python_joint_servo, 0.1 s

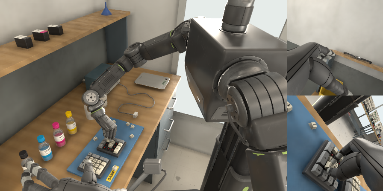R joints 55 36 -87 76 107 -72 -128, 421 -133 55, 10 22 -97, -89 46 1, 4, tips 13 27 105, 13 50 106, 5 37 59, -8 34 53, -18 33 48. L joints -18 37 31 133 82 -35 34, 446 283 423, 51 -82 -26, -82 -38 -42, 81, tips 13 10 103, 18 -89 104, 3 -89 105, -11 -90 102, -24 -88 86. Torso joints 848. Base. Camera 323 513 732, -7 -82 -57, -100 6 3
right.servo_j([0.957, 0.636, -1.519, 1.333, 1.875, -1.264, -2.240])
right.gripper.move(0.004)
right.move_thumb(0.013, 0.027, 0.105)
right.move_index(0.013, 0.050, 0.106)
right.move_middle(0.005, 0.037, 0.059)
right.move_ring(-0.008, 0.034, 0.053)
right.move_little(-0.018, 0.033, 0.048)
left.servo_j([-0.306, 0.644, 0.541, 2.327, 1.432, -0.607, 0.598])
left.gripper.move(0.081)
left.move_thumb(0.013, 0.010, 0.103)
left.move_index(0.018, -0.089, 0.104)
left.move_middle(0.003, -0.089, 0.105)
left.move_ring(-0.011, -0.090, 0.102)
left.move_little(-0.024, -0.088, 0.086)
torso.move(0.848)
base.move(0.000, 0.000, 0.000)

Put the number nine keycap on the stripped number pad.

right.gripper.move(0.003)
right.move_little(-0.018, 0.033, 0.047)
